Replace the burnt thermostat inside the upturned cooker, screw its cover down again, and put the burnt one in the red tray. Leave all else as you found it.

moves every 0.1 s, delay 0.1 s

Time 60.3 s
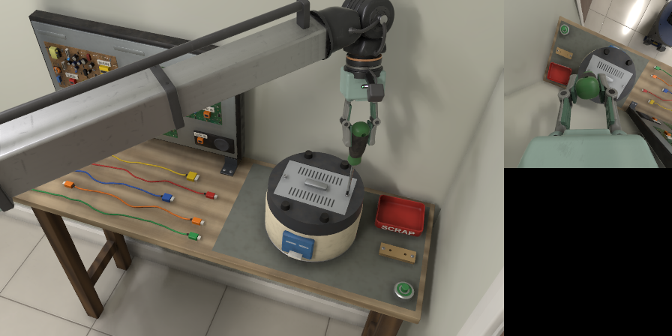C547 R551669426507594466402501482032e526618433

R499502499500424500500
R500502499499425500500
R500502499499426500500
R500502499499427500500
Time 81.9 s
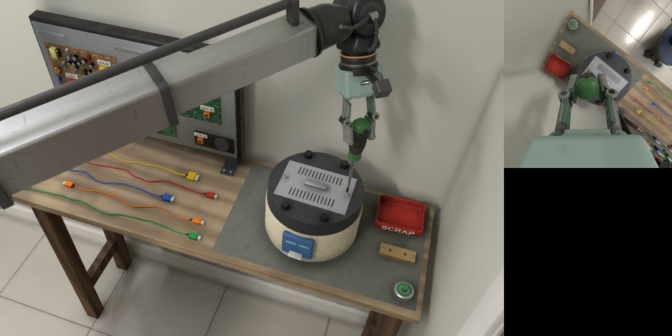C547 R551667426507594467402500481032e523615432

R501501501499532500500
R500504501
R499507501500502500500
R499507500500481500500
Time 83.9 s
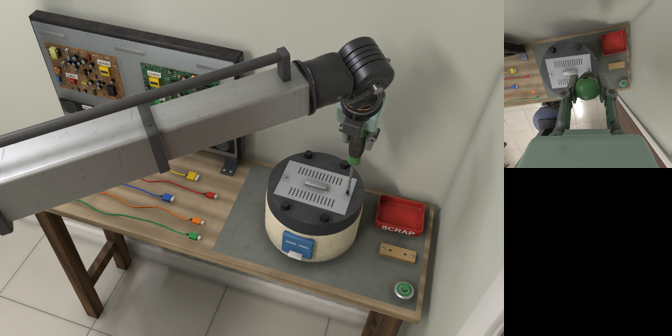C547 R551668424512594532593500464032e519617398

R502502501501426500500
R502502501501425500500
R501502501501425500500
R502502502500425500500
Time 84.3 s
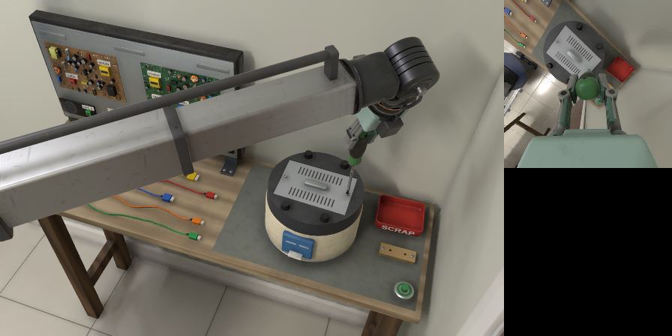C547 R552668424484594530588500547032e535617398

R502502502500426500500
R502502502501441500500
R502502501501463501500
R501502500
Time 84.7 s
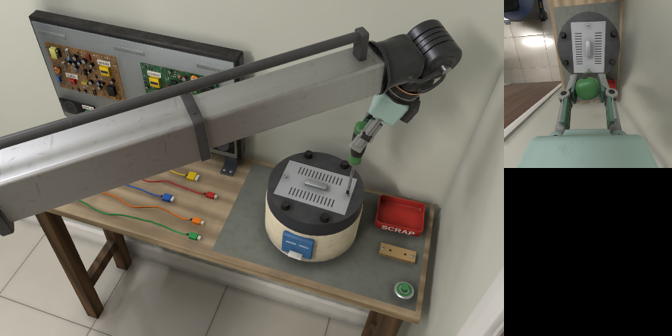C547 R552668425467594510531501595032e547617409

hold
hold
hold
R500493500500503500500
R500484500500509500500
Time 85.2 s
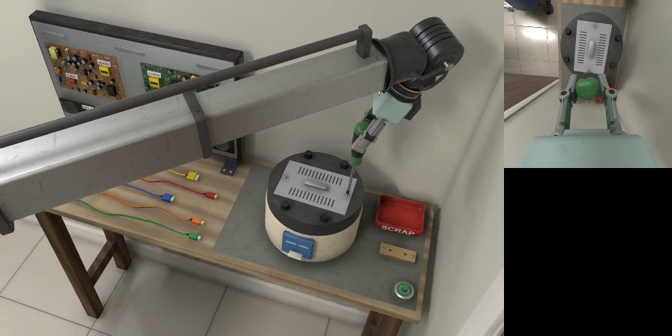C547 R552668425466594508523500597032e549617411

R500474500500523501500
R500470500500536502500
R502471500500550505500
R503473500501558508500
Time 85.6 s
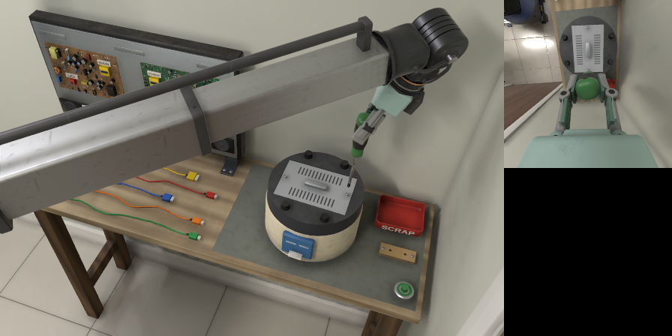C547 R552662425467593515543501590032e548611408

R504476499502562513500
R503481498503563516500
R503490495504563520500
R502497492505562523500
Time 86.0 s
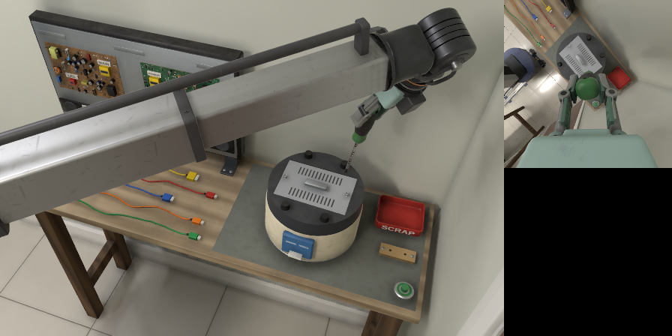C547 R553654425474589537590508543032e545606396

R499505490506560527500
R495513488507559530500
R490521487508557533500
R485528486509555535500
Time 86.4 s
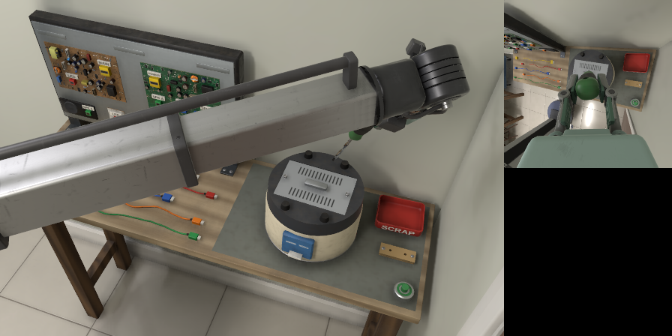C547 R553654422484580558591535477032e539611383

R479534486510553538500
R474538486511552540500
R468540487511550541500
R462542489512549543500
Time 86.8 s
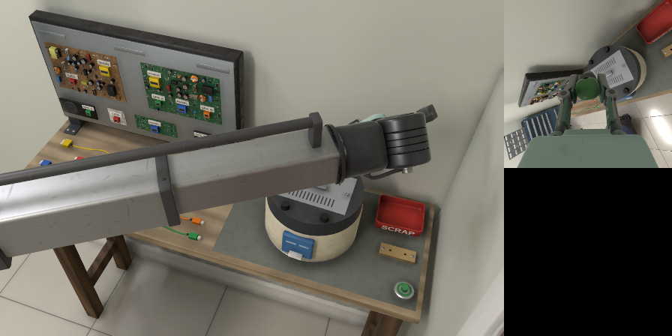C547 R547665417495567574540569440032e526627370

R456543492513547544500
R450544494515546545500
R446542499515544545500
R443541503516542544500
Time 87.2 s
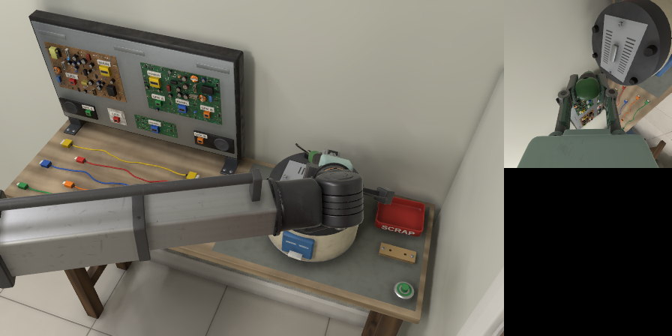C547 R533679415509555583468581450032e504646363

R441539507517539544500
R440538511518538544500
R440535515519537544500
R440534519519536543500
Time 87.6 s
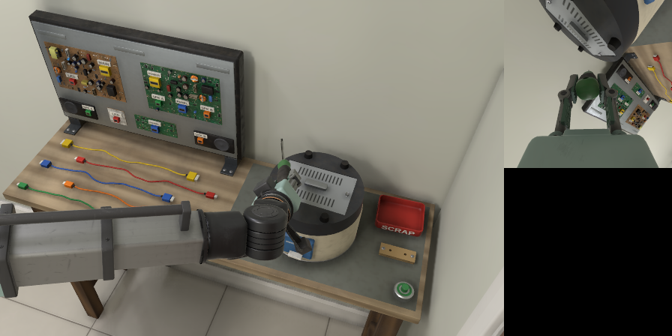C547 R514693417524546586417556493032e477662363

R444534522518533539500
R450537523516528533500
R462547520511518522500
R475558515
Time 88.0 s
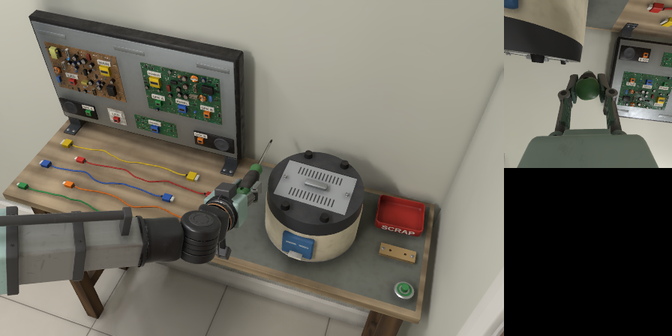C547 R495704424538541583408511537032e451673369

R488567509
R495569505
R499563502
R500553500
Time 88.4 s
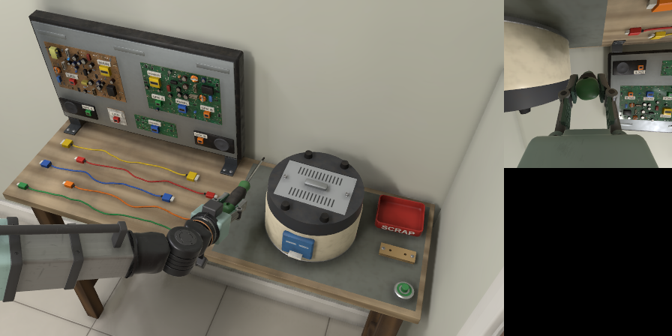C547 R489725428540540582410500544032e445691373

R500540499
R500528499
R500516500
R500507500
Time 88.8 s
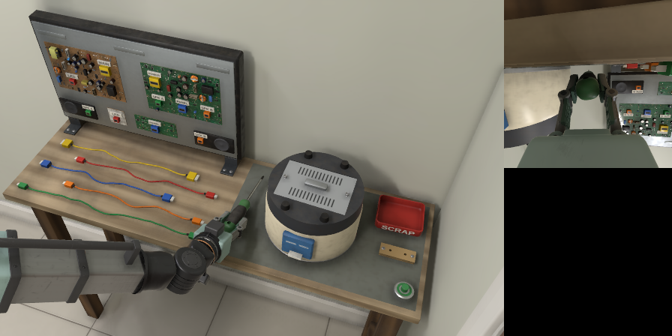C547 R489741428540540582410500544032e446704374

hold
hold
hold
R500500500500500500519
hold
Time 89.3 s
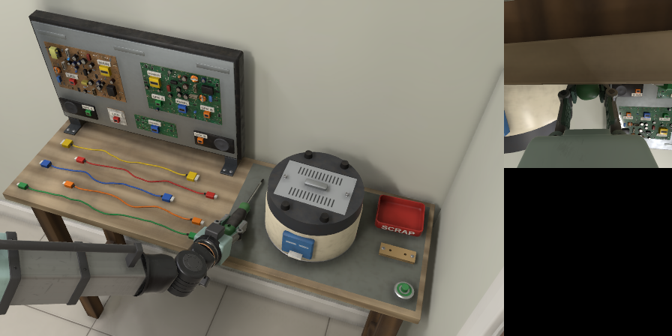C547 R489743428540541582410500544032e446706374

hold
hold
hold
hold
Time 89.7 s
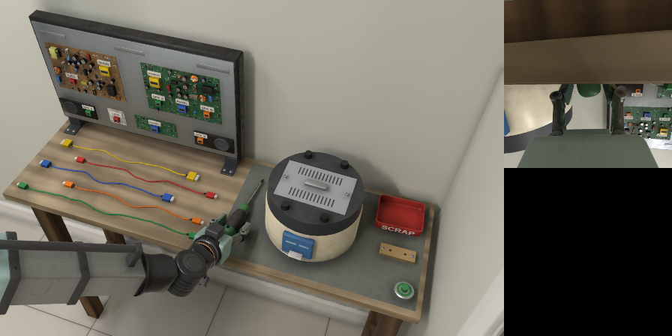C547 R489742428540541582410500544051e446706374

R500495500
R500485500
R500474500499496497500
R499465500496488492500
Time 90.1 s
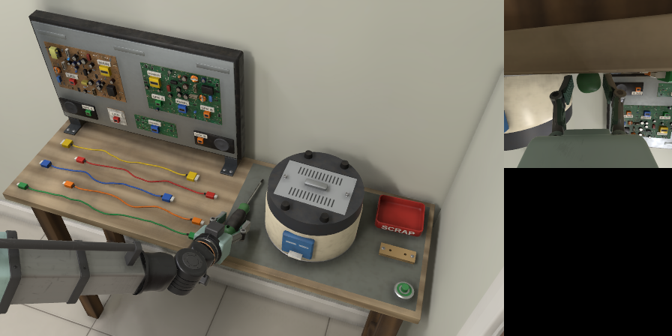C547 R489740428540541582410500544051e446705374

R499456500492478486500
R499447501487469482500
R504441501481464479500
R512440501476461479500
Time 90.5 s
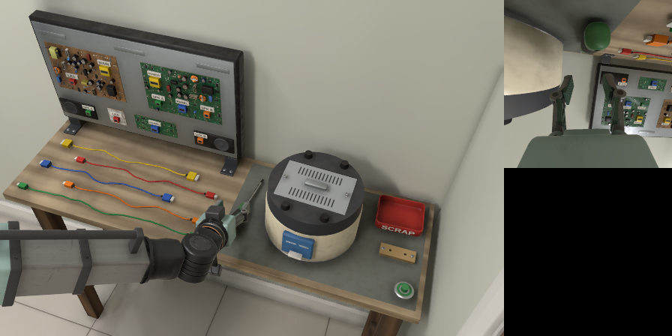C547 R488725429525544586403518518051e452692372

R523445502471461479500
R535452503469462480500
R545461503468464482500
R554469504468467484500
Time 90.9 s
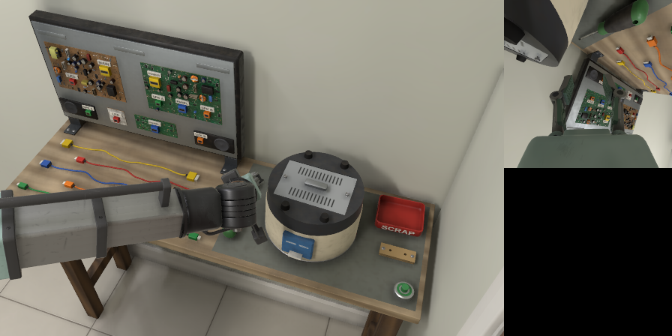C547 R496706429501568573414538466051e470665378

R560476505468471486500
R562480506468473487500
R561484506467474487500
R558487504465475488500
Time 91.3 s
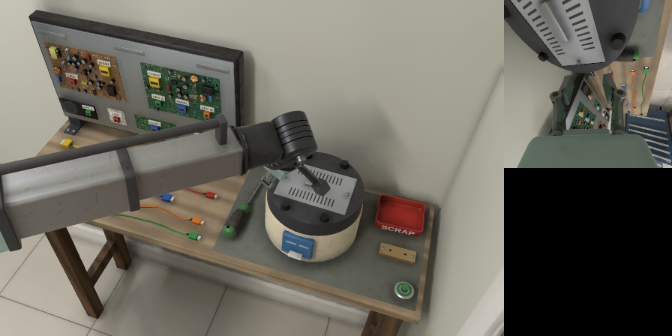C547 R516698431494591541439529427051e494646395

R551494504467479490500
R541504503472486492500
R528514502481492495500
R515521501
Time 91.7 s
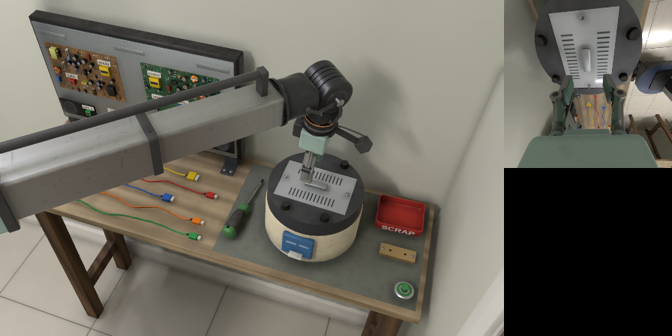C547 R533697432498600506460504409051e510639416

R506520500
hold
hold
hold
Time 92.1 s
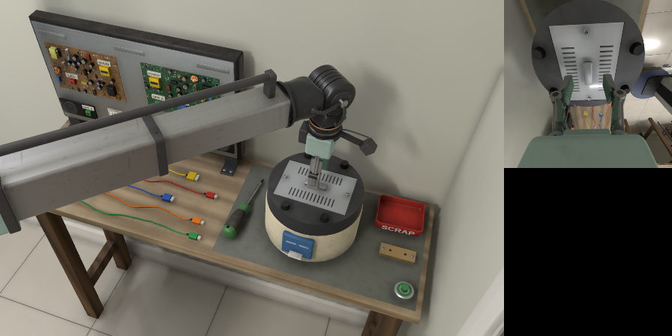C547 R535702432500600500462500408051e513644420

R500501500
hold
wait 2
R500505500500500500481
R500511500
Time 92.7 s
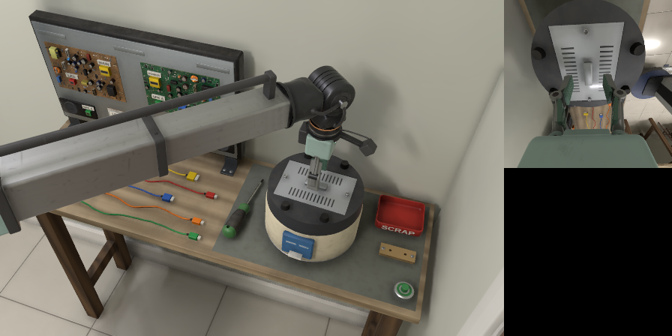C547 R535703432500600500462500408051e513644420

R500515500
R500516500
R500511500
hold
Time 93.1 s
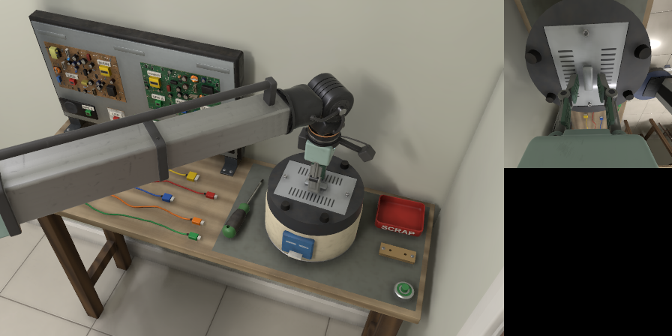C547 R535707432500600500462500408032e513648420

hold
hold
R500500500500500500468
hold
hold
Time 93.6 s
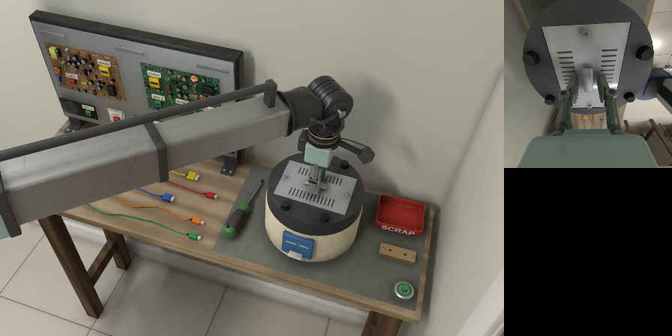C547 R535708432500600500462500408032e513649420

hold
hold
R500498500
R500497500
R500495500
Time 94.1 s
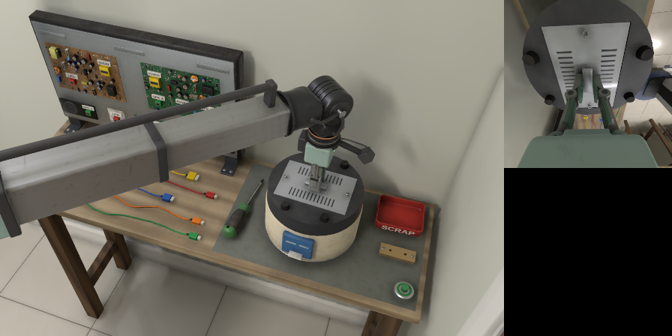C547 R535708432500600500462500408015e513649420

R500494500
R500495500
hold
hold
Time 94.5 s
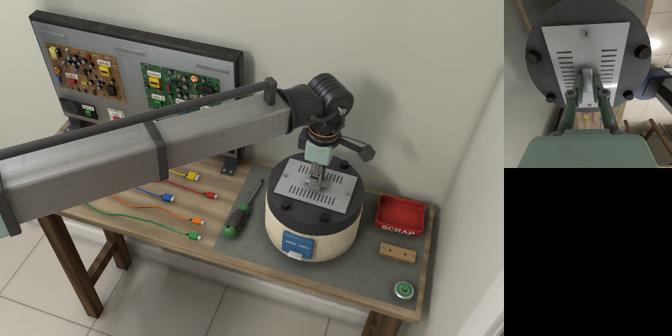C547 R535706432500600500462500408015e513648420

hold
R500489500
R500479499500499500500
R502469494500495499500
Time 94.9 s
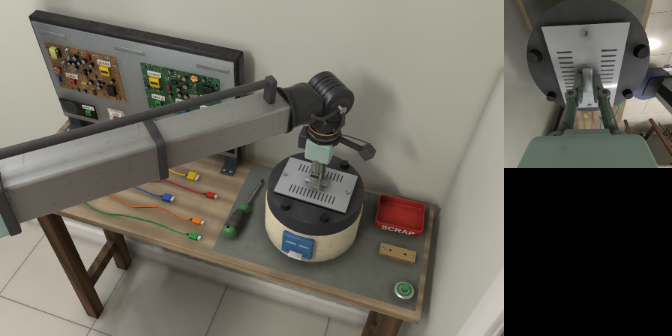C547 R535705432500600500462500408015e513647420

R506468487500490500500
R515474471500484500500
R523483457500480500500
R529490447500477500500
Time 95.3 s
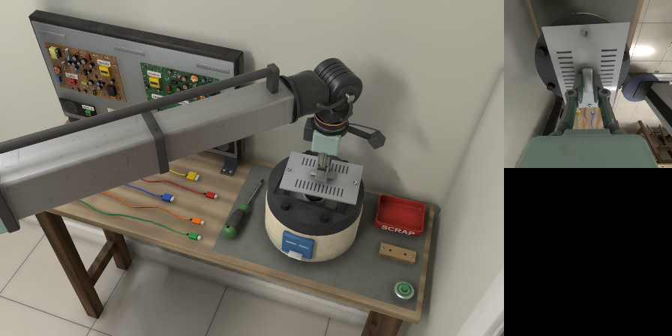C547 R538695426500600500473500404015e515638417

R532493442500477500500
R532495441500477500500
R531498442500477500500
R528509447500475500500
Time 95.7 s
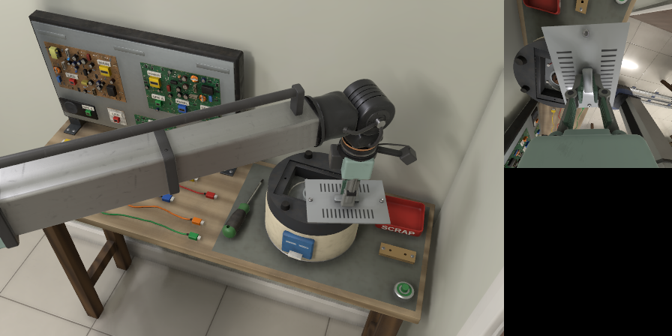C547 R548693407500600501500501400015e524636400

R524523455499474499500
R516542471499474499500
R508555486499475499500
R502563496500476500500
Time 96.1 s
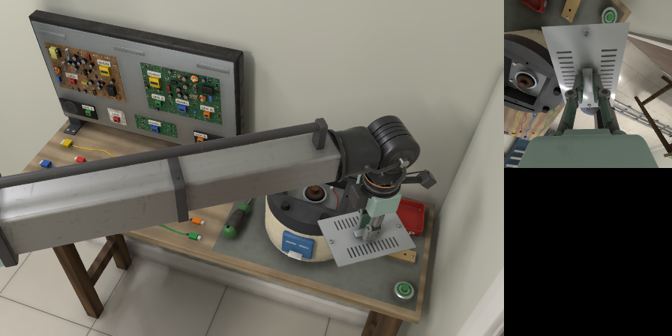C547 R555702393500600500529500404015e531641386

R500565499500477500500
R500564500500478500500
R500562500500479500500
R500553500500482500500
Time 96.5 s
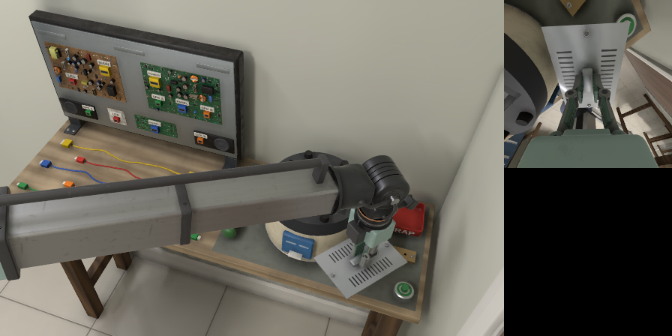C547 R556723392500600500554500416015e532660385

R500542500500486500500
R499529500
R499522500
R500517500500499500500
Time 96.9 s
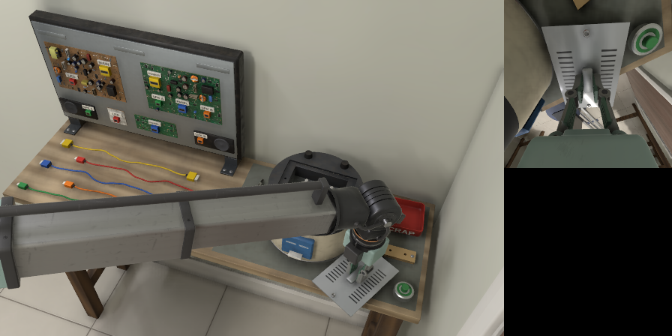C547 R556738392500600500566500425015e532675386

R500515500
R500510500
hold
R500501500
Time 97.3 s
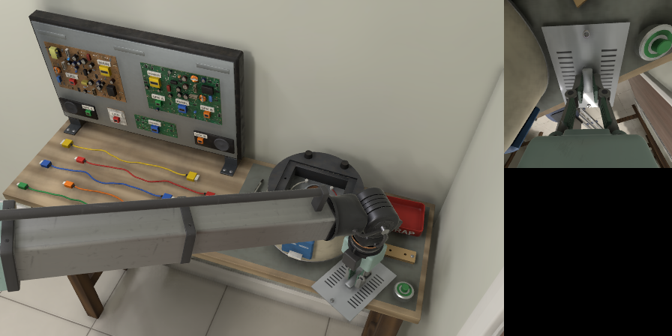C547 R556742392500600500566500425015e532679386

hold
hold
R500500500500500500517
hold
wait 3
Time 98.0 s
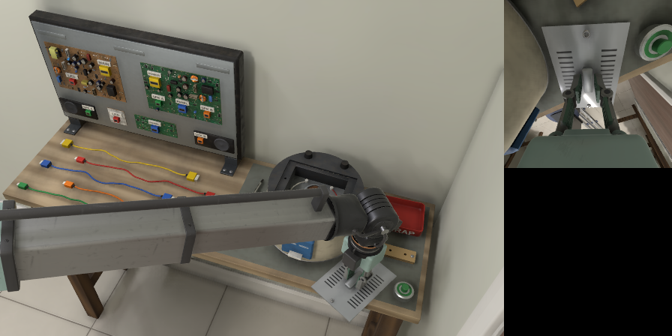C547 R556742392500600500566500425031e532680386

hold
R500494500
R500482500
R500466500501498499500
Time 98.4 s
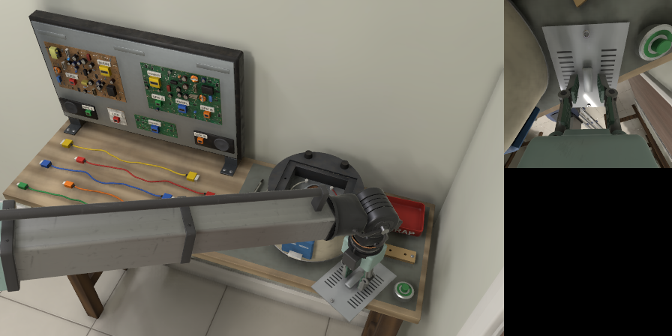C547 R556741392500600500566500425032e532679386

R500450500502497499500
R499439501502495498500
R499432503502495498500
R496431509502494498500
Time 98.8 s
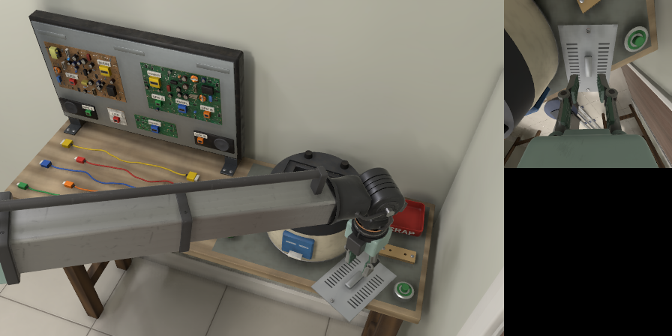C547 R556725392501600502569500428032e531667385

R491434517503494498500
R484441529503493498500
R477452541503493498500
R472463551503493498500
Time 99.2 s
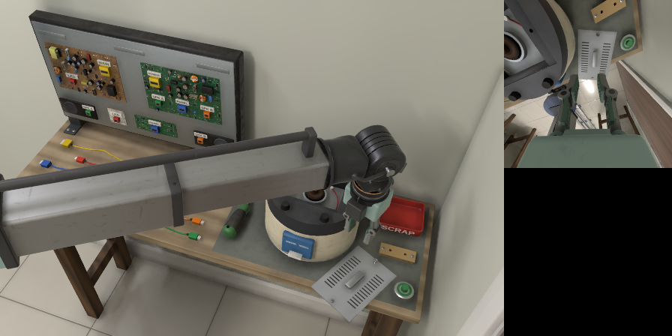C547 R552703399504600505574501433032e527647387

R468474557502494498500
R466484560502494498500
R466494561503494497500
R470508554503493497500
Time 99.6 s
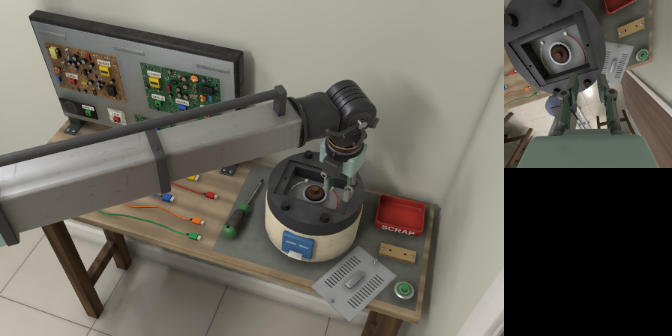C547 R542695418506600508579500439032e517637402

R478522540503494498500
R487531524502496499500
R494533511
R498525504501499500500
